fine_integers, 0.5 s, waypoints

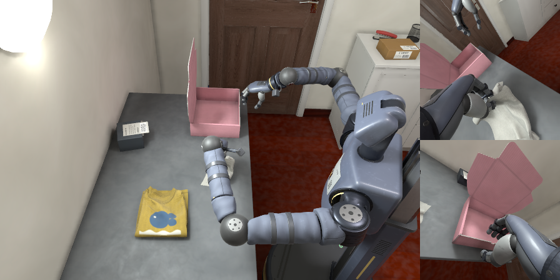R 524 -287 965, 17 0 -99, 98 1 17, 39, tips 15 20 124, 21 74 125, 4 74 125, -13 75 122, -28 76 109. L 553 -6 868, 1 -4 -100, -14 99 -4, 0, tips 17 -42 123, 21 -56 126, 4 -54 125, -13 -50 122, -28 -52 110. Base. Camera 255 853 1879, 27 -66 -70, -92 -39 1
52431,-28711,96525,21221,21415,1876,3929,1459,1964,12434,2120,7385,12515,365,7401,12535,-1262,7484,12154,-2800,7630,10937,55325,-552,86838,-2258,31290,-677,0,1650,-4176,12289,2133,-5588,12567,396,-5385,12467,-1282,-4982,12178,-2783,-5170,10951,0,0,0

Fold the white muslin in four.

52431,-28721,96515,21222,21416,1879,3920,1474,1961,12436,2113,7305,12510,371,7323,12528,-1259,7469,12152,-2795,7649,10936,55838,-1506,90890,-2367,31225,-1430,0,1697,-5575,11744,2031,-4347,12092,418,-4954,12276,-1282,-4975,12177,-2780,-5109,10951,1,0,-1
